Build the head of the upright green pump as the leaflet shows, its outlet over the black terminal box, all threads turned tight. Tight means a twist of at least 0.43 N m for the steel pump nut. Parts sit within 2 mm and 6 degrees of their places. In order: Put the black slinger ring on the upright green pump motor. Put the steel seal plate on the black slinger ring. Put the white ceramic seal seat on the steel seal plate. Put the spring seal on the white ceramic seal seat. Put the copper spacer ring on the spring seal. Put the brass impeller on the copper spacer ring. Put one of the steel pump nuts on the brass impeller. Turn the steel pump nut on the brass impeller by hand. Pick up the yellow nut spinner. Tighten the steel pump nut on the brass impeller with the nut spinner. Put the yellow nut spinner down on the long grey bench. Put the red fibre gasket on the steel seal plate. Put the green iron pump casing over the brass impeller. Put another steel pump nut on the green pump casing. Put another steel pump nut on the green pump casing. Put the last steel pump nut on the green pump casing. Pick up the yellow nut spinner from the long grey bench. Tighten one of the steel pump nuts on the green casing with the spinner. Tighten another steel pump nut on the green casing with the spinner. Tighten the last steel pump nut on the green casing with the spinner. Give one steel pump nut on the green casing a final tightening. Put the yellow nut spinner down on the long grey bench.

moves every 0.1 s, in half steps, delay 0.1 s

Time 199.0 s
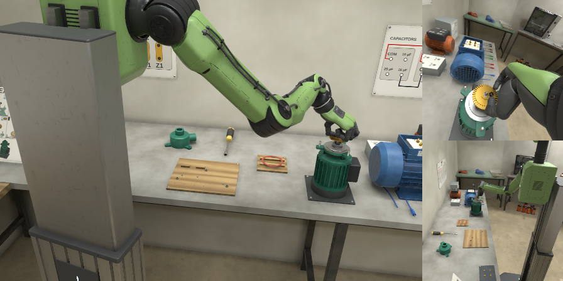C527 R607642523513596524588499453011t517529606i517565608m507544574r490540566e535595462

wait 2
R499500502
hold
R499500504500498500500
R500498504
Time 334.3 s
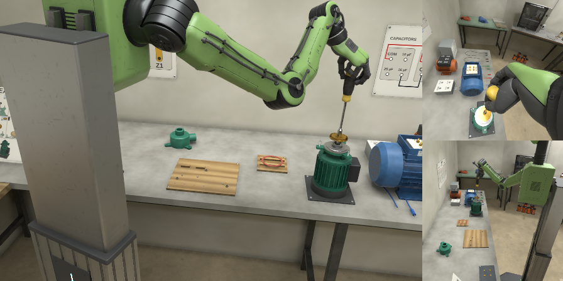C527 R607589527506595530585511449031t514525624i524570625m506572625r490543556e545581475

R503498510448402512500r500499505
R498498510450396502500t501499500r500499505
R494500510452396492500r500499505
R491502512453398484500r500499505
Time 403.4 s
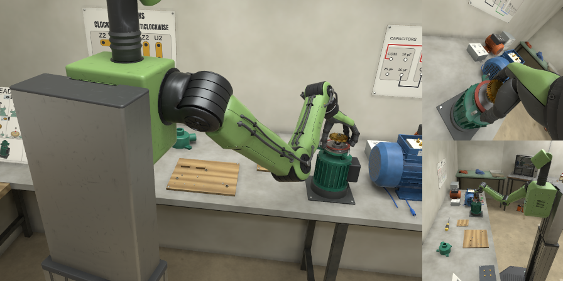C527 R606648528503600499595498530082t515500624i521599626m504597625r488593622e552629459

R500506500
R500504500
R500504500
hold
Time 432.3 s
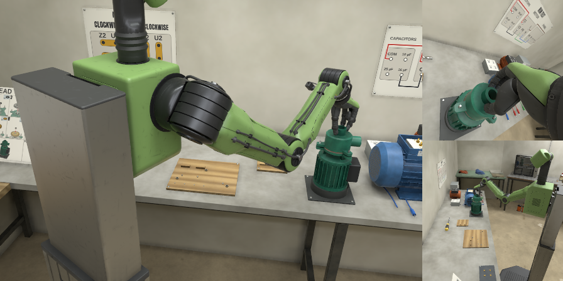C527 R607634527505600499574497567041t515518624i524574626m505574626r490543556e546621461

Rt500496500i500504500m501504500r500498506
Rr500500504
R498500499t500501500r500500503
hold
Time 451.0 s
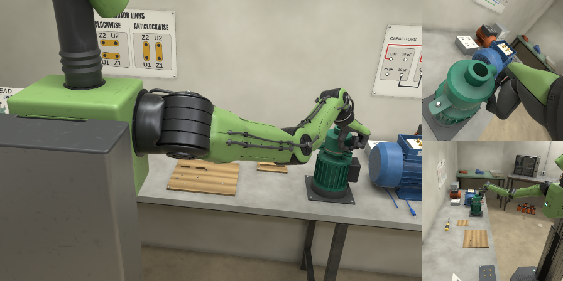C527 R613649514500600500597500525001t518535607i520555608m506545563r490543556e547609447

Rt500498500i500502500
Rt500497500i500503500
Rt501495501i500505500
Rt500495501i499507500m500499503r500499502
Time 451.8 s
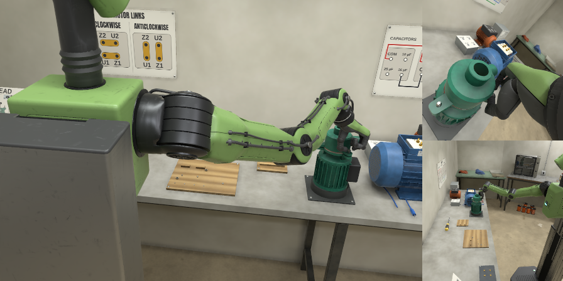C527 R613649514500600500597500525008t518530607i518563608m506544568r490540562e547609447

Rm500499505r500500503
Rm500500502
Rm500500502
R500484500t500498500i500502500
R500460500
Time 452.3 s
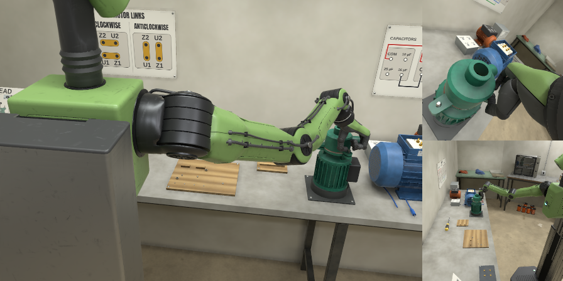C527 R613649514500600500597500525008t518531606i518563608m506544573r490540566e547609447

R501440496504504495500
R504436489509508488500
R503444480513512482500
R497458475519512477500
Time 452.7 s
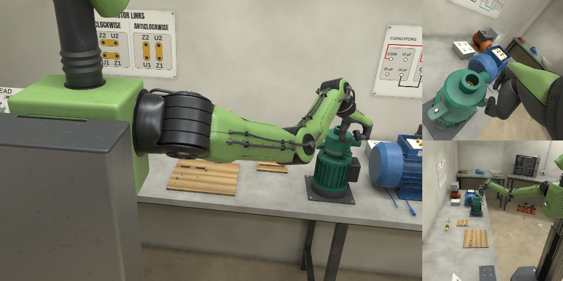C527 R614639513504600503597496522011t518529606i518565608m506544574r490540566e548608445

R483466476523510474500
R466470478525506475500
R443470480526500478500
R424470481529496481500
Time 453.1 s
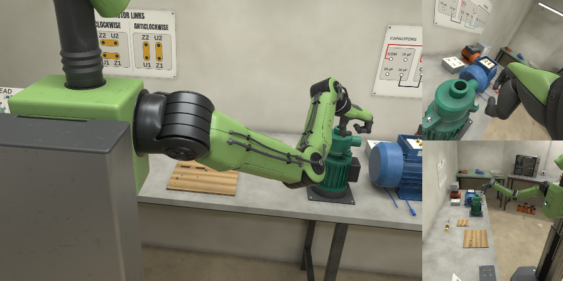C527 R612630509521596518596476513011t518529606i518565608m506544574r490540566e552617431

R413476482527492485500
R412484483523488490500
R433492489515490495500
R467496498
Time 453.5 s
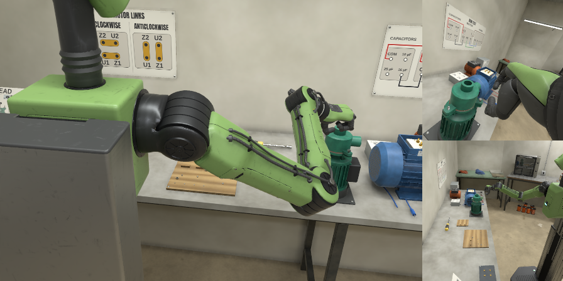C527 R595625505531588537592462512011t518529606i518565608m506544574r490540566e555621415

R490500503502498501500
hold
hold
hold
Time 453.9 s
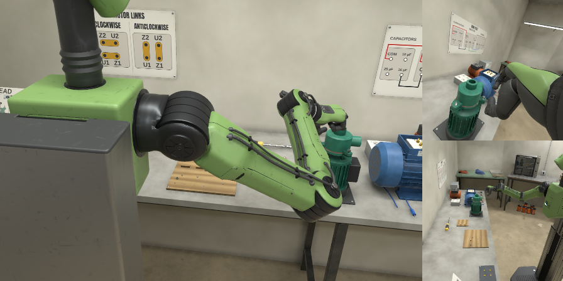C527 R591625504531586540591461513011t518529606i518565608m506544574r490540566e555621412

B500500503
B500500512
B500500526
R499500504 B500500540
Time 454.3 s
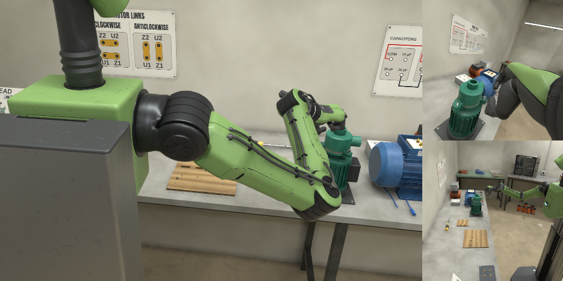C527 R590625506530586541591461514011t518529606i518565608m506544574r490540566e555621414

B500500552
B500500562
R497498501 B500500569
B500500575
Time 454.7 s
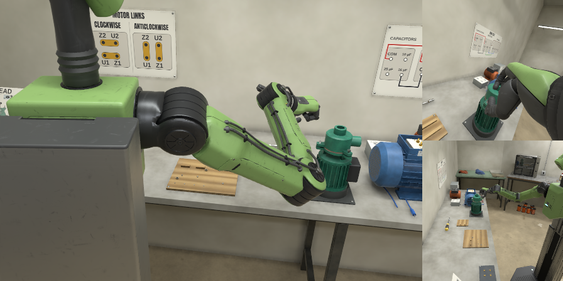C527 R571625526524586544588462527011t518529606i518565608m506544574r490540566e550622430

B500500578
B500500579
B500500576
B500500573
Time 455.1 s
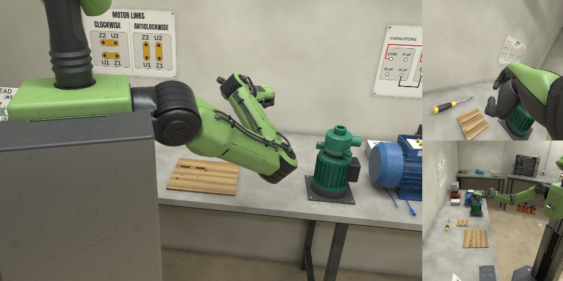C527 R537625551514586549580462546011t518529606i518565608m506544574r490540566e537622453

B500500565
B500500556
B500500545
R501500498 B500500533
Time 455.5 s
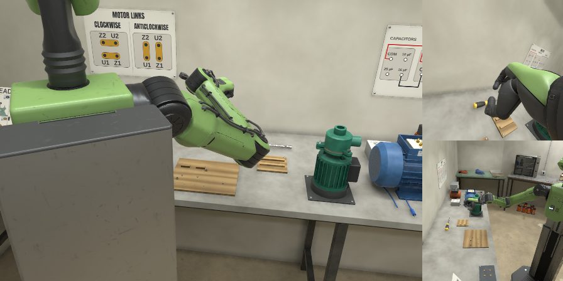C527 R504625567504586550570462560011t518529606i518565608m506544574r490540566e523622470

B500500519
R503500499
hold
hold
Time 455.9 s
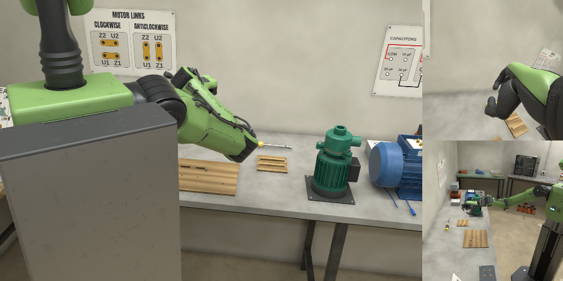C527 R492625570501586551566461565011t518529606i518565608m506544574r490540566e517621475

hold
hold
R504524495493506502500
R512548492485512505500
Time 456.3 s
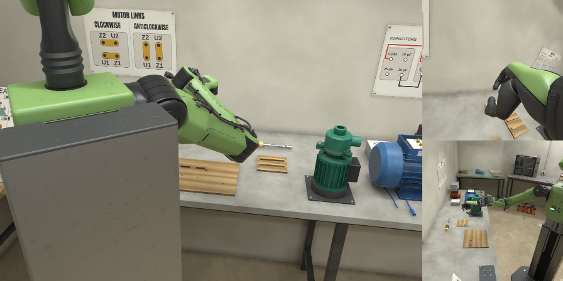C527 R492625570501586551566461564011t518529606i518565608m506544574r490540566e518621475

R514570486478516507500
R513580482476518506500
R511588476474518507500
R511588472472518506500
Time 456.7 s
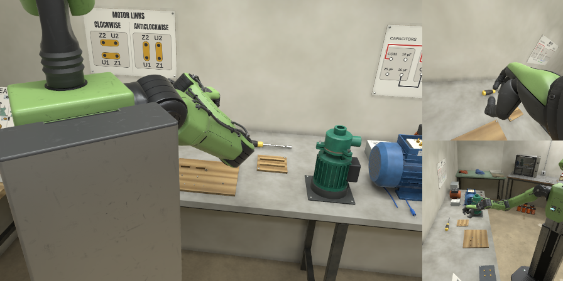C527 R495638567502592538574473562011t518529606i518565608m506544574r490540566e514626474

R507588466470518506500
R504586463470518506500
R499586459470518506500
R497586458473514504500
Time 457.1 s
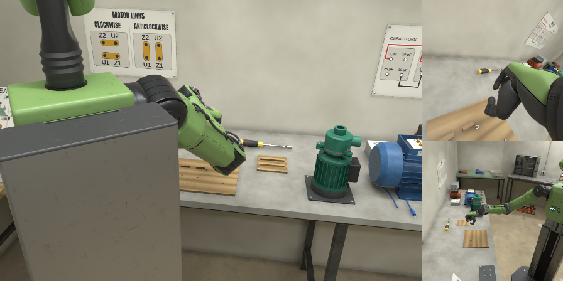C527 R496657560502598518582488555011t518529606i518565608m506544574r490540566e508631473

R496586464478506502500
R499584474482498502500
R499572485491490501500
R500554496497486501500
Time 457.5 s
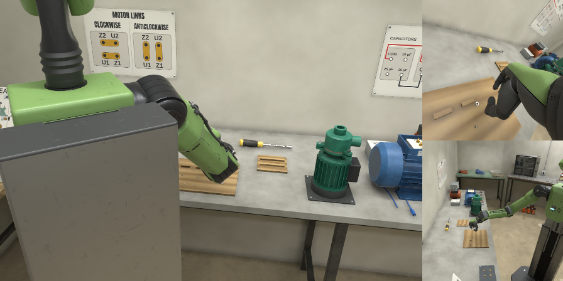C527 R496675552500600501585499552011t518529606i518565608m506544574r490540566e504636470

R500530500500490500500
R500510500
hold
hold
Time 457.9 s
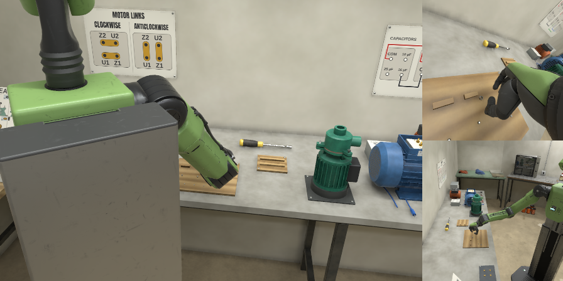C527 R496683551500600500582500558011t518529606i518565608m506544574r490540566e504638467

R497520507500488500500
R493540512500476500500
R492550510500474500500
R495544507500478500500
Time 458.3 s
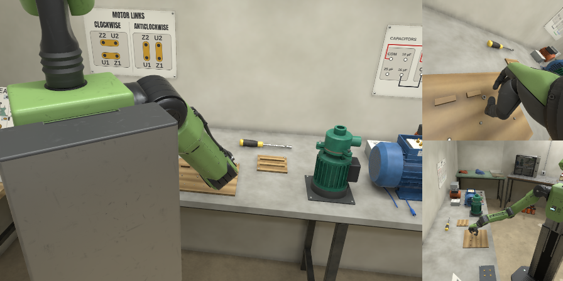C527 R495687552500600500577500564011t518529606i518565608m506544574r490540566e503639466

R497536503502484501500
R497526501502490501500
R500514500
R500504500500498500500
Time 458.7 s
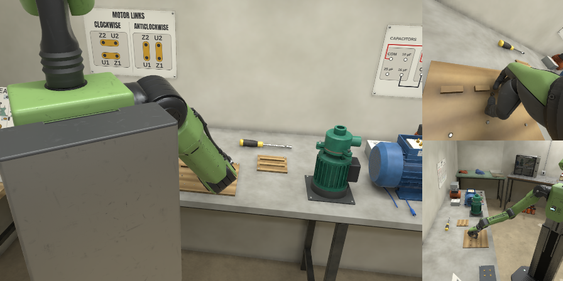C527 R495695553500600500568500573011t518529606i518565608m506544574r490540566e503641464

hold
hold
Rt500505500i500495500
hold
Ri501495500
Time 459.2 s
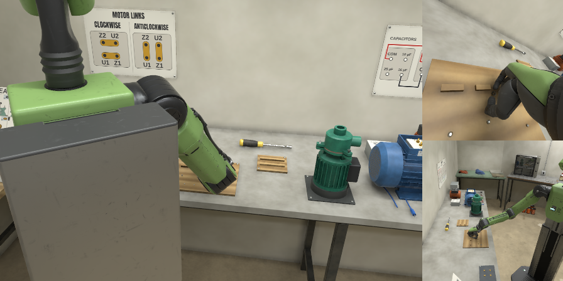C527 R495695553500600500568500574009t518530606i518564608m506544574r490540566e503641464

Ri501495500
Rt500501500i501495500
Rt500501500i500495500
Rt500503500i500495500
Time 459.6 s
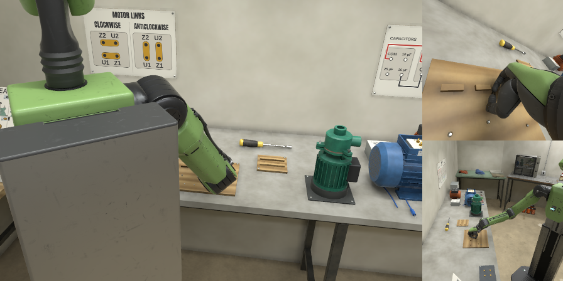C527 R495695553500600500568500574002t518534606i519558608m506544574r490540566e503641464

Rt500499500i500499500
Rt500502498i500498498m500500499r500500499
Ri501497498m500500497r500500497
R500502500t501504498i501496498
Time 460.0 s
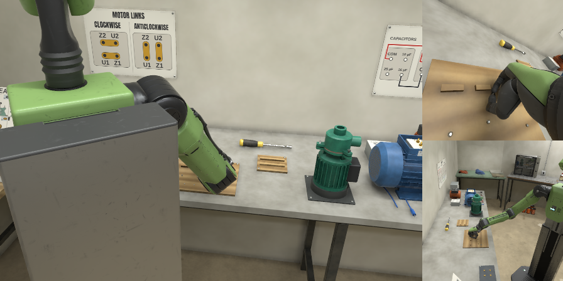C527 R495695553500600500568500574001t517534606i519556608m506544574r490540566e503641464

Rm500500497r500500497
Rt500505498m500500497r500500497
Ri501495498m500500497
Rt500506498m500500497r500500497
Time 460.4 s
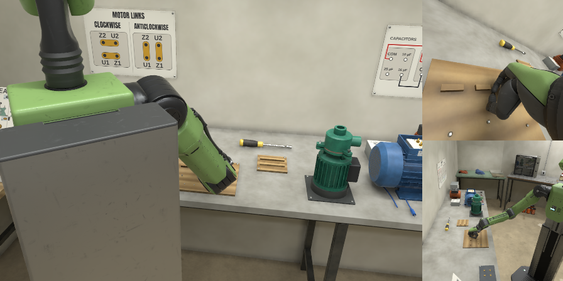C527 R495695553500600500568500574000t518535606i519556608m507544570r490540562e503641464

R500496500500502500500
R500490500500504500500i500494497m500500497r500501497
R502480501500508500500
R501470503500510500500m500500497
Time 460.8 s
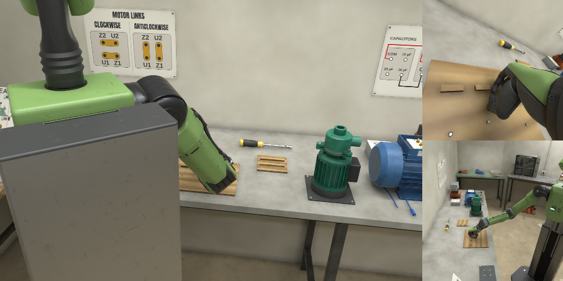C527 R495694553500600500569500573000t517535606i519556608m507544567r490541558e503641464

R499462504500512500500m500500497r500501499
R495458507502512501500
R489456517504506501500
R482460531506496502500m500501499r499501499
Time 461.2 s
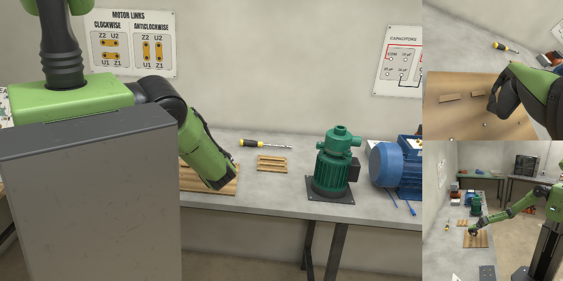C527 R494687554500600501574500567000t517535607i519555608m507544563r490542557e503639467

R472462545509486504500
R467462554512480502500
R462458560515476501500
R459454563516474502500
